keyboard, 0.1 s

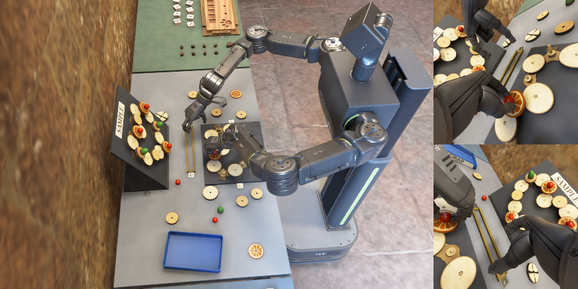R -79 1156 961, 0 100 0, -80 0 -60, 73, tips 13 -4 105, 20 82 105, 5 82 105, -9 34 55, -18 33 50. L -2 1202 865, 0 100 0, 90 0 -43, 12, tips 14 -26 104, 15 -52 104, 4 -50 104, -9 -36 48, -19 -35 43. Base. Camera 1259, 0 80 60, 100 -1 0

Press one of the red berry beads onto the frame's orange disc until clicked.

L> f2 x12
